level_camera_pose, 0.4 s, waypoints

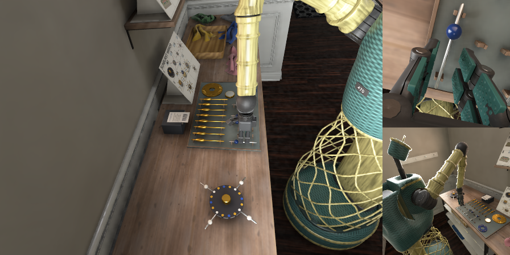R 142 903 735, 0 100 0, 16 0 99, 30. Camera 966, -9 73 67, 99 13 0
R535726434500600500516500599030

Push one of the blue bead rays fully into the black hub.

R536734434500600500516500599030
